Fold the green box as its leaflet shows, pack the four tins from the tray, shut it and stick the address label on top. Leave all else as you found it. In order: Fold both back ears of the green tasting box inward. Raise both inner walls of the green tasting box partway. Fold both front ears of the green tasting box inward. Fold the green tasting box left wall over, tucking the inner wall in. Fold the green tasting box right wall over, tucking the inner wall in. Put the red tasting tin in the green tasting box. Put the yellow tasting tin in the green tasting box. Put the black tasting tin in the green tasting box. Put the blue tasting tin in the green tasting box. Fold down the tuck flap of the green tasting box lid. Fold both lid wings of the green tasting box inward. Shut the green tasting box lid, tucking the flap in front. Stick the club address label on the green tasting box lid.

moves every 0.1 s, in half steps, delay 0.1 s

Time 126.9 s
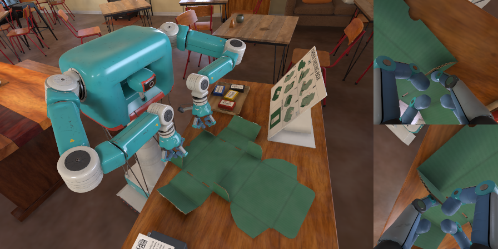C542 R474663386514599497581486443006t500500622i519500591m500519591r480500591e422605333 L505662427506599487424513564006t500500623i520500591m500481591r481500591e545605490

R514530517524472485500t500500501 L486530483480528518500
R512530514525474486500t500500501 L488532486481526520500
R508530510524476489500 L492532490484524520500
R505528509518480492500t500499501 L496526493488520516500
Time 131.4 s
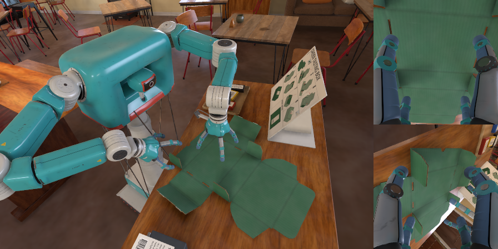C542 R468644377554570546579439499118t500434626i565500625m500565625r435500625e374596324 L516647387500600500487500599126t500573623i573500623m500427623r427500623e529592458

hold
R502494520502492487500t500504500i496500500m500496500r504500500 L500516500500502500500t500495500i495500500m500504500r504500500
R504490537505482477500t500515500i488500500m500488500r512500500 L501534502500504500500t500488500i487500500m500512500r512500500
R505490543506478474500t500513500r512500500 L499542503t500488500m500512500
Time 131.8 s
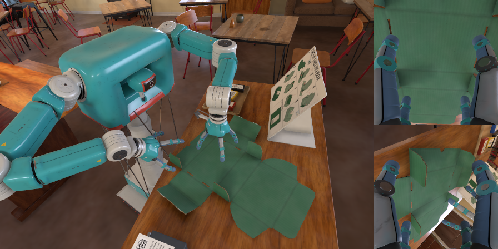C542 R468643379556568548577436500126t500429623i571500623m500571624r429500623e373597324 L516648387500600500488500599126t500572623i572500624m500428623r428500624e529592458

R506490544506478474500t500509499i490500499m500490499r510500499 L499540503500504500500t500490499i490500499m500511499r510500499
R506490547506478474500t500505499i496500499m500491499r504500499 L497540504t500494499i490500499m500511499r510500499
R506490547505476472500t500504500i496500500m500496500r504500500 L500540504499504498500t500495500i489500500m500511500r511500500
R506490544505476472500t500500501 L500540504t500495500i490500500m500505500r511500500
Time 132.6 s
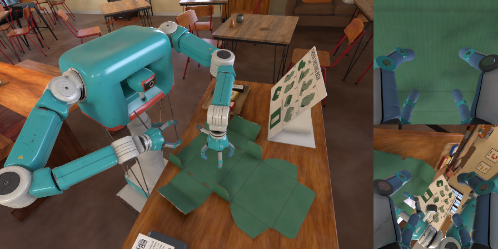C542 R470641398557539572543411514089t500446624i548500623m500548623r452500623e376614327 L516668388500600500493500600086t500551623i548500623m500452623r452500623e527603459

R482538517505478472500 L498526501t500497500i499500500m500501500r501500500e495510498
R481538515505478472500 L498524501t500497499i500500501m500501500r501500500e495508498
R483538511504478475500 L498522501t500502500i511500501m500489501r489500501
R498536501503486485500 L499524503i511500501m500489501r489500501
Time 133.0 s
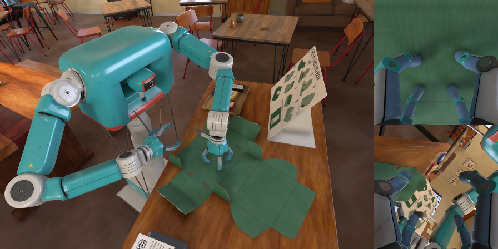C542 R466649401550525583522404516092t500446624i553500624m500552624r448500623e371631336 L516673388500600500494500600070t500545623i537500622m500462622r463500622e526605458

R512532489 Li513500501m500487501r487500501
R520516482 L499524503i514500501m500487501r486500501
R523498480r499500500 Li514500501m500486501r486500501
R527482478503504505500 Li514500501m500487501r486500501
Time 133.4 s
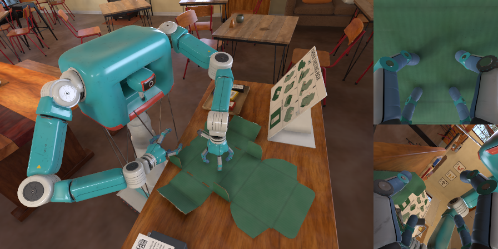C542 R467656400546521586515402515093t500447624i554500623m500553624r447500623e373638340 L516673388500600500494500600074t500546623i541500622m500459622r459500622e526606458

R529474477507508512500e518482483 Li514500501m500487501
R531472474509512513500t500500499e515480482 Li513500502r488500501
R533472468511514512500
R535474465514514513500t500499499 Li512500501m500493501
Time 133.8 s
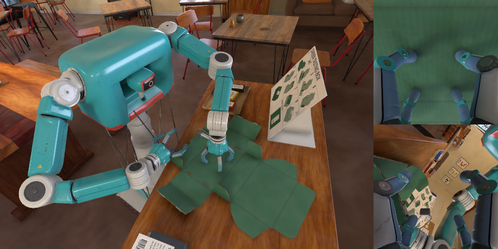C542 R473651396549520585522403510092t500447624i554500623m500553624r447500623e377635338 L516673388500600499494501600082t500546623i545500622m500451623r453500623e526606458

R537478464516512512500 Lt500502501i513500501m500497501
R537482464516508512500 Lm500500501r491500501
R538486461516506509500 Li513500501m500501501
R539492458517510511500 Lt500496500i498500501m500504500r505500501
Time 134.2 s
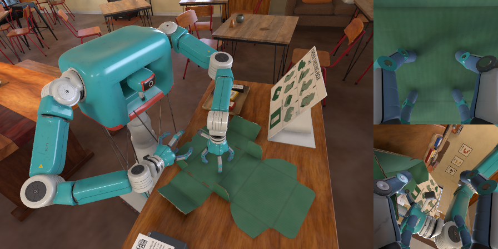C542 R479646390554515583533406496092t500447623i554500623m500553624r447500623e380634337 L516673388500600499494501600086t500546623i546500623m500447624r452500623e526606458

R540498457519514514500 Lt500489498i485500498m500515499r517500498
R540504457522516515500t500498500 Lt500481496i473500494m500527496r529500494
R540510457524516519500e520504503 Lt500481496i469500493m500531495r533500493
R540514460521514521500t500497500 Lt500492499i487500498m500523497r515500498
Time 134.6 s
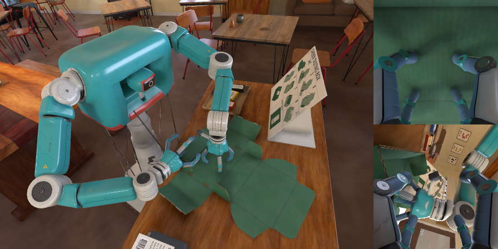C542 R487645382561509579542412478092t500448623i554500623m500553624r447500623e384636338 L516673388500600499494501600072t500538622i537500622m500453623r461500622e526606458

R537518464518512520500 Lt500502501i505500502m500511499r496500502
R533520468516508516500t500497500e524518514 Lt500507503i514500504m500498502r486500504
R527520474512504514500e526518513 Lt500510503i514500503m500492503r486500503
R520518482509502511500 Lt500511503i514500503m500490503r486500503
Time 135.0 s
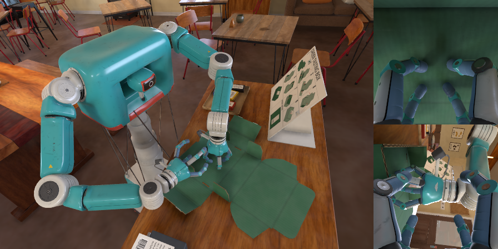C542 R495648374566507575552424461093t500447623i554500623m500553624r447500623e389636338 L516674388500600500494500600047t500531620i526500620m500471620r474500620e526606458

R514514488507500508500 Lt500512503i513500503m500488503r487500503
R508510493 Lt500512503i513500503m500487503r487500503
Rt500497500 Lt500511502r488500502
Lt500511502i511500502m500489502r489500502
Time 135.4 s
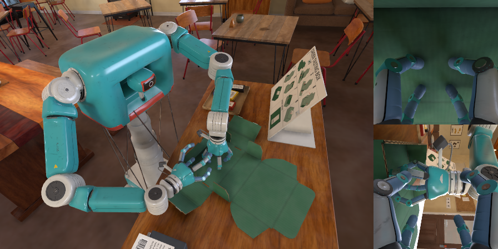C542 R498650371566507575556430457093t500447623i554500623m500553624r447500623e392637339 L516673388500600500494500600053t500534621i532500621m500467621r468500621e526606458

Li511500502r490500502
L500516504m500490502r490500502
L500478504t500510502i511500502m500489502r489500502
Rt500497499 L500432504t500510501i512500501m500488501r488500501
